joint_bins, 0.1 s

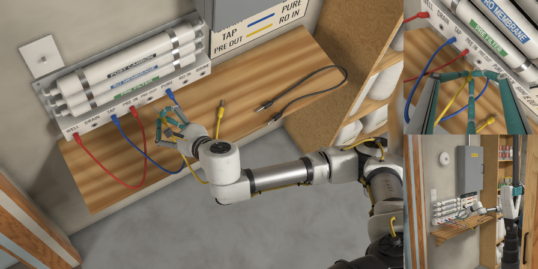R joints 44 37 -75 117 -4 -71 157, 652 -52 884, 82 12 -56, 21 -97 10, 10, tips 0 -11 199, 7 4 198, -11 9 200. Torso joints 354. Base. Camera 61 162 2092, 37 -21 -90, -49 -87 0

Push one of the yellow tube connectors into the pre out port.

128 127 128 127 128 127 128 0 128 128 128 128 128 128 128 128 128 128 128 128 128
